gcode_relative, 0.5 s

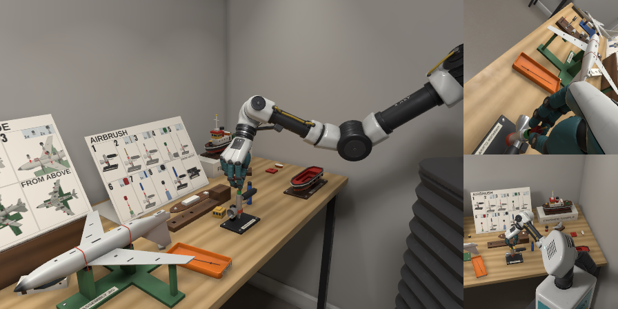R 570 -314 140, -1 -1 -100, 55 84 -1, 2, tips 16 38 124, 24 56 125, 6 54 125, -10 40 60, -21 39 54. Base. Camera 641 625 538, -5 -95 -31, -100 5 0

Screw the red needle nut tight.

G91 G1 X0.0 Y1.5 Z0.2 A0.0 B-0.1 C-58.2 S0.0
M100 (middle) 0.1 -0.9 -1.1
M100 (ring) 0.1 0.8 -1.5
M100 (little) -0.7 1.1 -2.3
